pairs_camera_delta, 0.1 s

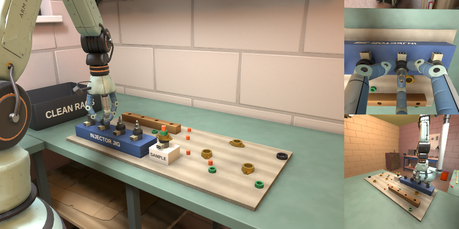R -223 15 927, 2 95 33, -42 -29 86, 23, tips 0 -21 146, 17 10 146, -16 9 145. Base. Camera 398, -2 -94 -33

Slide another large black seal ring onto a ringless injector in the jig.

position x=+0 y=+1 z=+0 rotation rx=-0.2 ry=+0.0 rz=+0.0 grip=-15 thumb thumb_x=+0 thumb_y=+4 thumb_z=-1 index index_x=-4 index_y=-4 index_z=-2 middle middle_x=+3 middle_y=-2 middle_z=-1 | base forward=+0 left=+0 turn_left=+0.0
